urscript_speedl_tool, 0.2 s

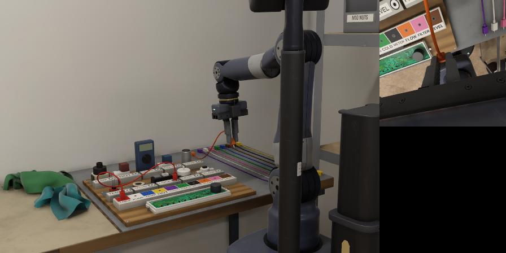R 130 367 1438, 7 100 -6, 90 -4 44, 13. Base. Camera 547, -1 22 98, 100 3 0

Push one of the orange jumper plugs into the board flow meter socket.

speedl(in_tool([0.049, -0.148, -0.049, 0.02, 0.95, 0.10]), a=5)
rq_move(255)
set_base([0.000, 0.000, 0.00])
